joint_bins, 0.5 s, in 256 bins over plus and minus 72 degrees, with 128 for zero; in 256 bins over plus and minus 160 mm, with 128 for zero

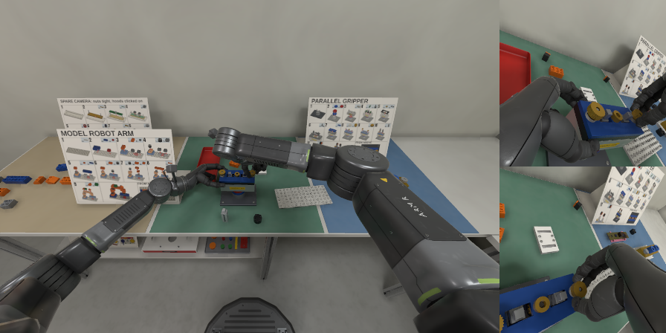R joints 79 4 -87 77 45 -107 115, 526 -8 989, 0 0 -100, 68 -73 0, 17, tips 11 28 124, 24 60 126, 6 61 126, -10 41 57, -22 40 52. L joints 31 41 -45 86 110 -25 13, 528 105 953, -1 -94 -34, -100 1 0, 53, tips 15 -13 124, 24 -81 125, 6 -81 125, -10 -43 56, -22 -42 51. Torso joints 376. Base. Head 0 45. Camera 75 1 1471, 70 0 -71, 0 -100 0

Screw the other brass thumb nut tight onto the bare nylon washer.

132 137 128 143 127 139 108 73 127 120 129 128 137 128 129 136 128 128 128 129 128 127 129 128 128 128 128 128 128 128 101 128 128 128 128 128 128 128 128 128 128 128 128 128 128 128 128 128 128 128 128 128
